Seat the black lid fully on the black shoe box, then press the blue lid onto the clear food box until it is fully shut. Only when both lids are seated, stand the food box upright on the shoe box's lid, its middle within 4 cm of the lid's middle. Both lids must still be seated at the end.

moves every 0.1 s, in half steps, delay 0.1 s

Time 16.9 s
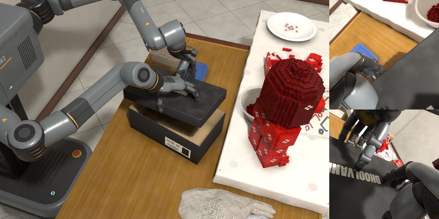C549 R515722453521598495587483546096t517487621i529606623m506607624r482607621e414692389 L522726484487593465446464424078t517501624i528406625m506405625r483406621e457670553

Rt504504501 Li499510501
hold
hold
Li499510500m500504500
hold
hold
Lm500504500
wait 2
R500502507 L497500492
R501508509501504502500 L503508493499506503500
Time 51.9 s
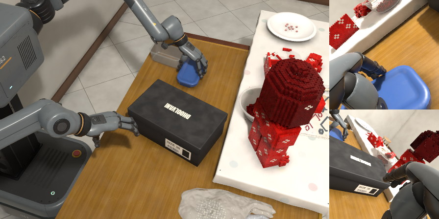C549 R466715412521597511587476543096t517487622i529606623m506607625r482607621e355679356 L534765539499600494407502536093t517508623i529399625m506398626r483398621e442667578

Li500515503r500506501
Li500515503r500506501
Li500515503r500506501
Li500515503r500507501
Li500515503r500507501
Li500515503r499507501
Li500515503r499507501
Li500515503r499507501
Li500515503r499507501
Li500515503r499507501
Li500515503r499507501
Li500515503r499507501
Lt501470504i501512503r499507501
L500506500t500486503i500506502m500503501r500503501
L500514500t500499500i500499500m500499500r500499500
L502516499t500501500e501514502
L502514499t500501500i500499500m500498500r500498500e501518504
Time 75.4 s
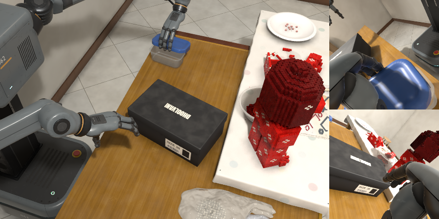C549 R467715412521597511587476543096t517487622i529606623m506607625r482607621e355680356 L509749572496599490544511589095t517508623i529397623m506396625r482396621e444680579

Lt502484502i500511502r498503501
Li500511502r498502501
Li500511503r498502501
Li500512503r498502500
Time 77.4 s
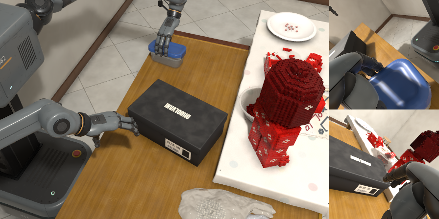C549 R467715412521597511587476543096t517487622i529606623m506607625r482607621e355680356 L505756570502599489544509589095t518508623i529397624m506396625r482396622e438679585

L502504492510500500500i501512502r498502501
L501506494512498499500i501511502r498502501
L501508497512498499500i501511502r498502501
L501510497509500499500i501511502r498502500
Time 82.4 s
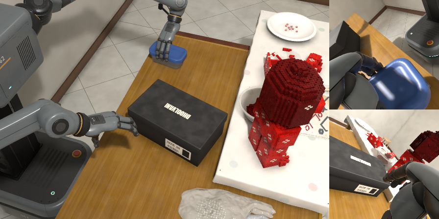C549 R466715411522597511587476543096t517487622i529606623m506607625r482607621e355680356 L506759568502600501543498590093t516507623i529397623m506396625r482396621e438679585

L500506500t501472502i499519503m500505500r500503501
L500502500t501474503i499518503
L500496500t501476503i499517503m500504501
L500490500t501477503r500502500e501488497
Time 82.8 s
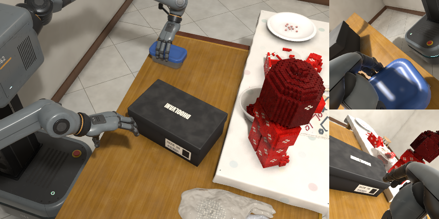C549 R466715412522597511587476543096t517487622i529606623m506607625r482607621e355680356 L506758568502600501543498590094t516507623i529398623m506396625r482396621e438678585

L500482500i499516503m500503501
L500472500t502478503i499515503
L499466498r500503501
L500464500
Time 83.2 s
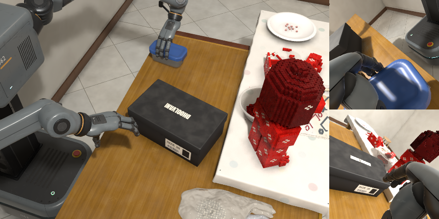C549 R467715412521597511587476543096t517487622i529606623m506607625r482607621e355680356 L506754568502600501543498590094t516507623i529397623m506395625r482395621e437675585

L500468500
L500472500t501479503
L500484500r500502500
hold
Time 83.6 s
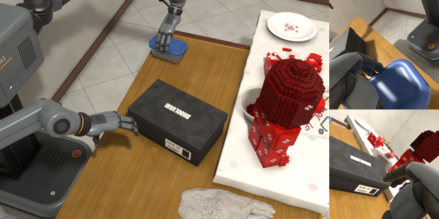C549 R467715412521597511587476543096t517487622i529606623m506607625r482607621e355680356 L506748568502600501543498590094t516507623i529397624m506396625r482396621e436673586

hold
L499500498
hold
hold
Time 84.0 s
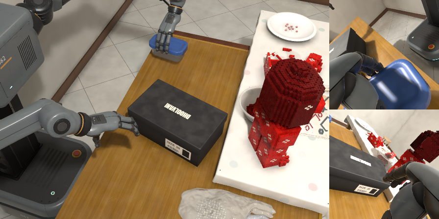C549 R467715412521597511587476543096t517487622i529606623m506607625r482607621e355679356 L506748568502600501543498590094t516507623i529397624m506396625r482395621e436673586

Lt502479503r500503501
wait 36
L500498500
hold
hold
hold
hold
hold
hold
hold
hold
hold
hold
L500468500
L501436494
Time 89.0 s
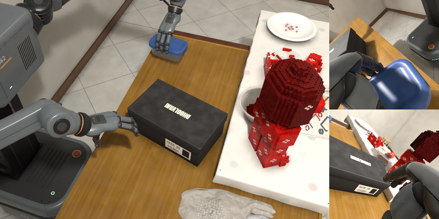C549 R467715412521597511587476543096t517487622i529606623m506607625r482607621e355679356 L506747568501600501543499590094t516507623i529397624m506396625r482396621e435673587

L501418477
L502418457
L503432434
L506448418
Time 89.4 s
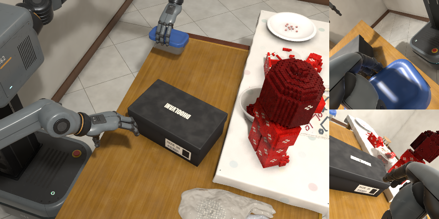C549 R466715412521597511587476543096t517487622i529606623m506607625r482607621e355679356 L506730562502600501543498590094t516507623i529397624m506396625r482396621e434668587

L509464407e516486481
L508474402
L507484398t503479503
L508492399
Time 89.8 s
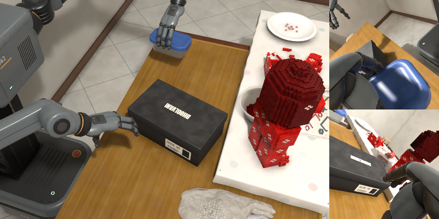C549 R467715412521597511587476543096t517487622i529606623m506607625r482607621e355680356 L508723541502600501543498590094t516507623i529397624m506396625r482396621e438666582

L508496399
L507498401
L506498399e535498459
L507498398e534498455
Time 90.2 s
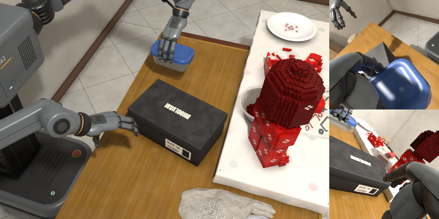C549 R467715412521597511587476543096t517487622i529606623m506607625r482607621e355680356 L510722519501600501543498590094t518507623i529397624m506396625r482396621e445667575

L507498398t500479503e535504452
L508500399e533502446
L508500399
L507498401
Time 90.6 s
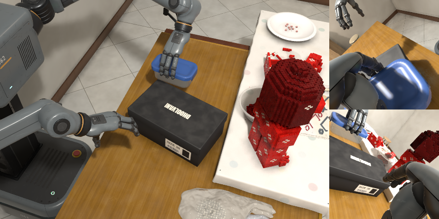C549 R467715412521597511587476543096t517487622i529606623m506607625r482607621e355680356 L511722496501600501543498590094t517508623i529397624m506396625r482396621e453668562

L507498405
L506500411
L506506421e518502439
L506510431
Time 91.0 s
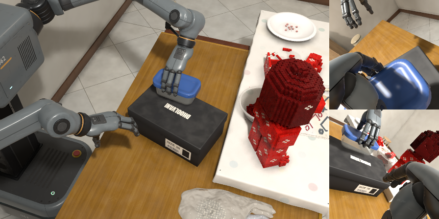C549 R467715412521597511587476543096t517487622i529606623m506607625r482607621e355680356 L513722476501600501543499590094t517508623i529397624m506396625r482396621e458669548

L503518447
L503524462
L502526479
L500522493
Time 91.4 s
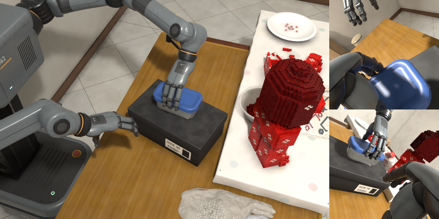C549 R467715412521597511587476543096t517487622i529606623m506607625r482607621e355680356 L514727465501600501543499590094t517508623i529397624m506396625r482396621e460672540

L497514499
L498506501
hold
hold
